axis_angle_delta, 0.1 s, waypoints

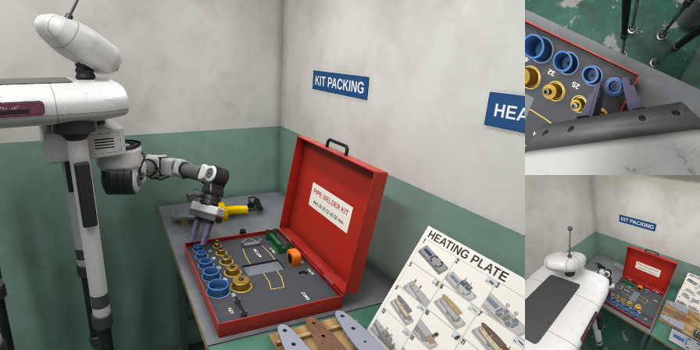R 446 -99 59, -43 -23 -87, -47 88 0, 35. Base. Camera -6 -1250 676, 49 82 -30, 86 -51 1

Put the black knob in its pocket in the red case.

position: 4.4 1.9 1.2; rotation: 0.23 -0.36 0.90 7.8
base: 0.0 0.0 0.0
